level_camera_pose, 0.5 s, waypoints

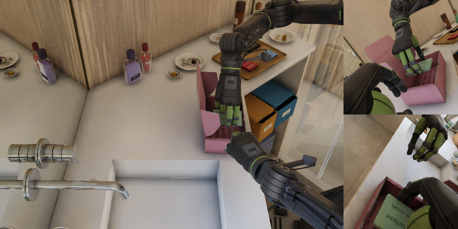R 184 775 827, 0 100 0, -12 0 -99, 55, tips 15 11 125, 24 81 125, 6 81 125, -10 42 56, -22 41 51. L 190 754 658, -9 86 51, 36 50 -79, 29, tips 15 -25 124, 23 -69 125, 6 -69 125, -10 -40 66, -22 -39 60. Base. Camera 1715, 0 68 73, 100 0 0
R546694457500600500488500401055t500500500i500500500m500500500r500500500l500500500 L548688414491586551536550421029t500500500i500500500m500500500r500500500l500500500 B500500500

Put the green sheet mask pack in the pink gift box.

R546701457500600500488500401040t500513499i499493500m500494500l500501499 Lr499500500
